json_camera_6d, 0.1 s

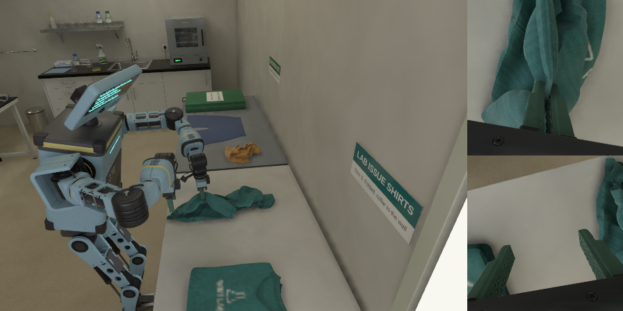R -263 206 1280, 4 87 48, -10 -48 87, 77. L -161 207 1527, 4 87 50, -23 -48 85, 5. Base. Camera 1042, -3 -87 -50
{"right": {"position": [-0.263, 0.206, 1.280], "rotation": [-0.994, 0.086, -0.065, -0.098, -0.477, 0.873], "gripper": 0.077}, "left": {"position": [-0.161, 0.207, 1.527], "rotation": [-0.972, 0.147, -0.186, -0.234, -0.478, 0.847], "gripper": 0.005}, "base": [0.000, 0.000, 0.000]}

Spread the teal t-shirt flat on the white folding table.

{"right": {"position": [-0.263, 0.206, 1.280], "rotation": [-0.994, 0.084, -0.066, -0.098, -0.476, 0.874], "gripper": 0.077}, "left": {"position": [-0.170, 0.173, 1.530], "rotation": [-0.933, 0.206, -0.296, -0.359, -0.452, 0.817], "gripper": 0.003}, "base": [0.000, 0.000, 0.000]}
